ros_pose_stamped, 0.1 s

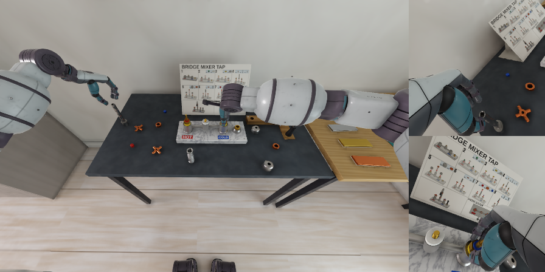R 721 -96 891, -1 2 -100, 97 -25 -1, 21, tips 21 36 153, 35 76 155, 9 78 154. L 784 502 975, 0 0 -100, -93 36 0, 34, tips 21 -31 153, 34 -85 155, 9 -85 154. Base. Head 1 52. Camera 203 1 1407, 62 1 -78, 2 -100 0
right_pose: {position: {x: 0.7213, y: -0.0963, z: 0.8912}, orientation: {x: -0.791, y: -0.612, z: -0.003, w: 0.008}}
right_gripper: {position: 0.0207}
right_thumb: {thumb_x: 0.0210, thumb_y: 0.0358, thumb_z: 0.1532}
right_index: {index_x: 0.0347, index_y: 0.0758, index_z: 0.1546}
right_middle: {middle_x: 0.0094, middle_y: 0.0780, middle_z: 0.1543}
left_pose: {position: {x: 0.7843, y: 0.5020, z: 0.9755}, orientation: {x: -0.565, y: 0.825, z: 0.002, w: 0.001}}
left_gripper: {position: 0.0341}
left_thumb: {thumb_x: 0.0214, thumb_y: -0.0309, thumb_z: 0.1531}
left_index: {index_x: 0.0336, index_y: -0.0853, index_z: 0.1545}
left_middle: {middle_x: 0.0087, middle_y: -0.0853, middle_z: 0.1542}
base: {forward: 0.0000, left: 0.0000, turn_left: 0.000}
head: {pan: 0.017, tilt: 0.901}

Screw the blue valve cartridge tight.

right_pose: {position: {x: 0.7223, y: -0.0957, z: 0.8922}, orientation: {x: -0.910, y: -0.415, z: 0.003, w: -0.003}}
right_gripper: {position: 0.0060}
right_thumb: {thumb_x: 0.0251, thumb_y: 0.0667, thumb_z: 0.1422}
right_index: {index_x: 0.0318, index_y: 0.0628, index_z: 0.1496}
right_middle: {middle_x: 0.0084, middle_y: 0.0650, middle_z: 0.1483}
left_pose: {position: {x: 0.7842, y: 0.5026, z: 0.9750}, orientation: {x: -0.565, y: 0.825, z: 0.001, w: 0.000}}
left_gripper: {position: 0.0342}
left_thumb: {thumb_x: 0.0217, thumb_y: -0.0312, thumb_z: 0.1532}
left_index: {index_x: 0.0334, index_y: -0.0847, index_z: 0.1545}
left_middle: {middle_x: 0.0087, middle_y: -0.0847, middle_z: 0.1544}
base: {forward: 0.0001, left: -0.0001, turn_left: 0.000}
